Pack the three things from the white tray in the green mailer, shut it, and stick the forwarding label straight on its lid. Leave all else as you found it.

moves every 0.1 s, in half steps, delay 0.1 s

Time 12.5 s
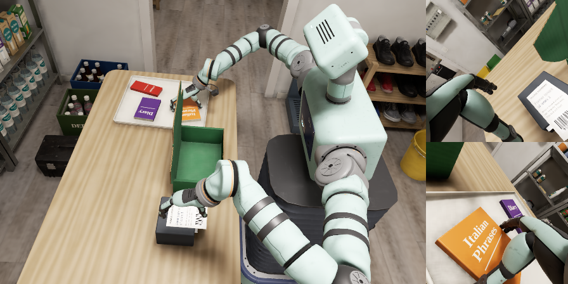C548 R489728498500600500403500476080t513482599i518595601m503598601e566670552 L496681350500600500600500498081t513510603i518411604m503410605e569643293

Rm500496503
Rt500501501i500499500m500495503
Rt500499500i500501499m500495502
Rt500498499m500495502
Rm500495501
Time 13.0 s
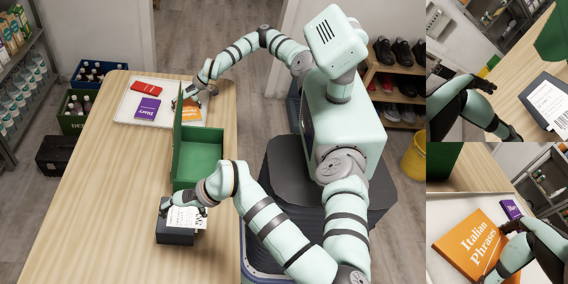C548 R489728498500600500403500476080t513483600i518591603m503591605e566670552 L496681349500600500600500498081t513510603i518411604m503410605e569643293

Rm500495500
Rm500495500
Rt500501500i500501499m500501500
Rt500513505i500491503m500497501
Rt500525506i500482504m500492501
Rt501535506i500476504m500487500
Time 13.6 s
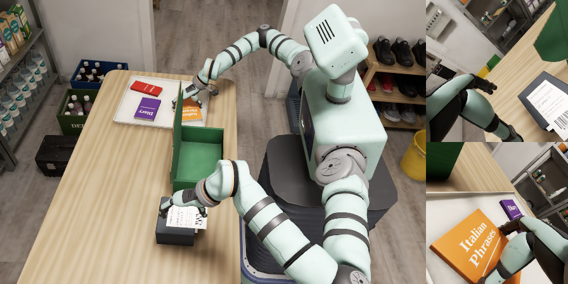C548 R489728498500600500403500476080t513481599i517589604m503587605e566670552 L496681350500600500600500498081t513510603i518411604m503410605e569643293

R502488500m500487500
R500472500t500532504m500486500
R502448498i499477504
R506426496t499531504
R516420484500502500500
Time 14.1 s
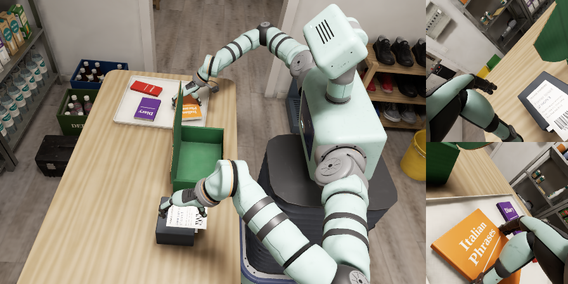C548 R489722498500600500403500476080t514485601i518588604m503587605e566666553 L495681350500600500600500498081t513510603i518411604m503410605e569643293

R533426467500506500500
R548440449500508500500
R556458434500508500500
R554470420500508500500
R545478409500510498500t499529503i499476504m501485501
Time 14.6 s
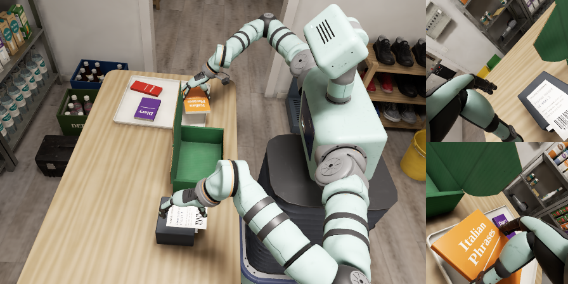C548 R498705487500600500402500481080t514485602i518589604m503587605e565658553 L496681350500600500600500498081t513510603i518411604m503410605e569643293

R529486405500510498500
R515494400500510500500t501528500i500478498m500484498
R509498398500508500500t502531493i500474490m500477495
R506498418500506500500t500511499i501517497m499498499
R503496460t499505500i501520500m500499501
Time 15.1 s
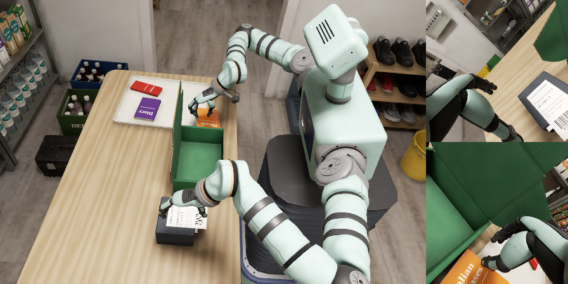C548 R505703461500600501400500490024t513523604i517555606m504565604e541665537 L496681350500600500600500498081t513510603i518411604m503410605e569644293

R502496492498502500500t499495502i501517502m500499502
Rt499498501i500497499m500496501
Rt500502500i500497499m500495500
Rt500503500i500495500m500495500
Ri500495500m500495500
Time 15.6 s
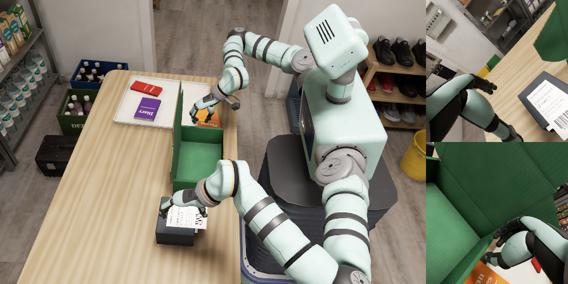C548 R505703456500600500400500492024t513527604i518568605m504560605e536665532 L496681350500600500600500498081t513510603i518411604m503410605e569643293

Rt500502500m500495500
Rt500502500i500495500m500495500
Rt500502500i500495500m500495500
Rt500502500i500495500m500495500
Rt500503500i500495500m500495500
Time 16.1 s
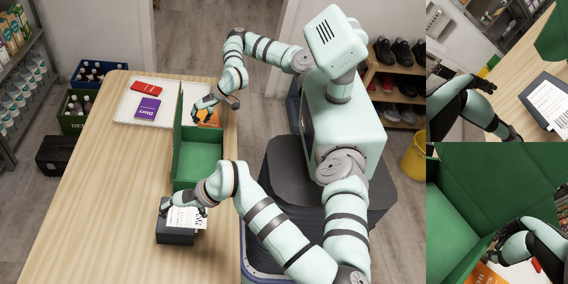C548 R505703456500600500400500492013t513531604i518561605m504553605e537665532 L496681349500600500600500498081t513510603i518411604m503410605e569643293

Ri500495500m500495500
Rt500503500i500495500m500495500
Rt500503500i500495500m500495500
Rt500503500i500495500m500495500
Rt500500501i500495500m500501500
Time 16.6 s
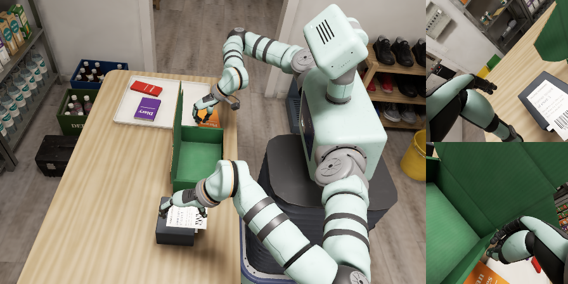C548 R505703456500600500400500492002t513534604i518554605m504545606e537665532 L496681349500600500600500498081t513510603i518411604m503410605e569643293

R504498512496498500500t500489500i500502500m500511500
R503502528488498500500t500483500i500509500m500515500
R505504548482496497500t500479500i500515500m500517500
R506506562478494497500t500479500i500518500m500517500
R508510566474494497500t500480500i500518500m500517500
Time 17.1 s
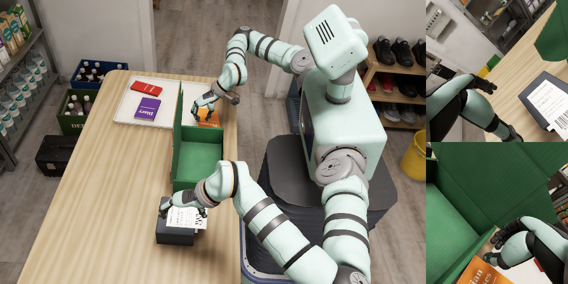C548 R506704463502599490401501490029t513519605i518561605m504559606e550666544 L496681349500600500600500498081t513510603i518411604m503410605e569643293

R508512566474494499500t500480500i500519500m500520500
R508516554478494505500t500482499i500516500m500521500
R513526540484496514500t500481496i500518496m500521497
R519532527489496520500t500482493i500517493m500520494
R522534515493498524500t499485493i500514492m500515493
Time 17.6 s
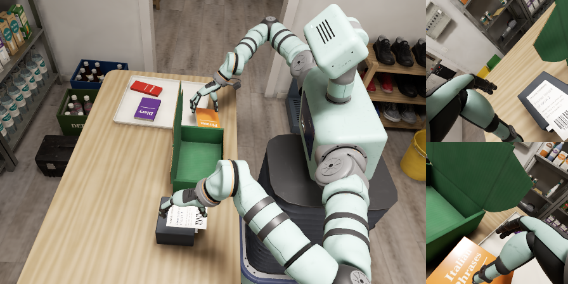C548 R507709476499596472401495485080t513493604i518587605m503586606e571662555 L496681350500600500600500498081t513510603i518411604m503410605e569643293

R520532509495498524500i500510494
R518528505495498520500t500495497i500506495
R514518504498500512500
R506506502i500502497
R502498498500500502500
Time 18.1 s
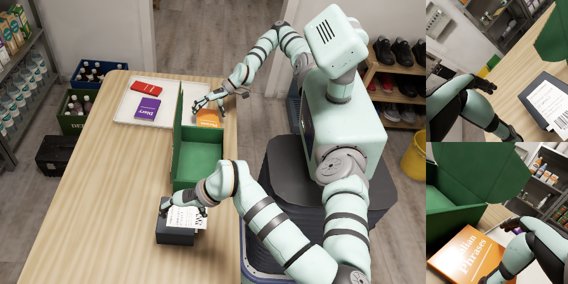C548 R512717479482593468404476484080t513478597i518599598m503601599e583668557 L496681350500600500600500498081t513510603i518411604m503410605e569644293

hold
R502498500
hold
R502504500
R502514500
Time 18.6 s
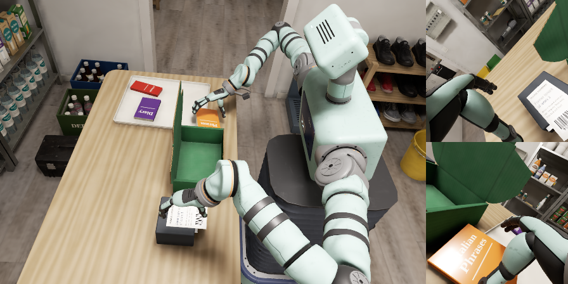C548 R511717479481593468404475484080t513478597i518600597m503601599e583668557 L496681350500600500600500498081t513510603i518411604m503410605e569644293

R502522500500500498500
R502524500
R502522500502500498500
R502520500
R502514500
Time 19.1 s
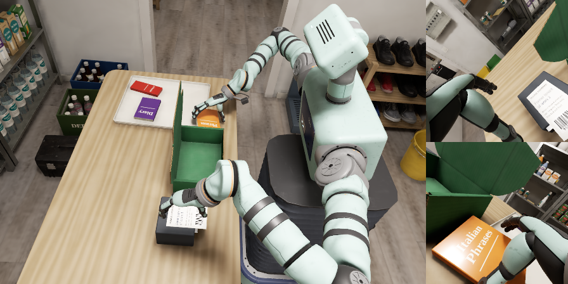C548 R511724479483593468404477484080t513478597i518600597m503601599e583673557 L496681350500600500600500498081t513510603i518411604m503410605e569644293

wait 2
Rt500501500m500499501
Rt500505503i500496503m500495503
hold
Ri500496503m500494503
Rt500503501i500495503m500495503
